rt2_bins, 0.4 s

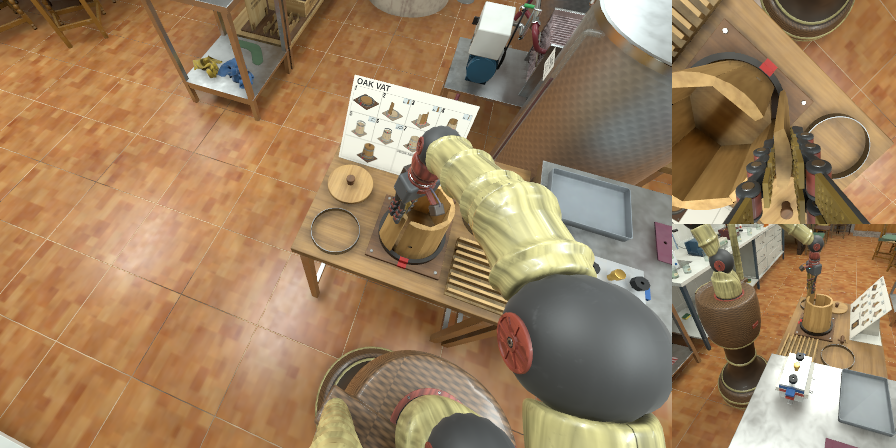R 457 291 1020, -2 9 -100, -83 55 7, 14. Base. Camera 28 227 1759, 37 23 -90, 53 -85 0

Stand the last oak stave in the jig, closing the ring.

0 138 122 120 128 128 128 254 128 128 128
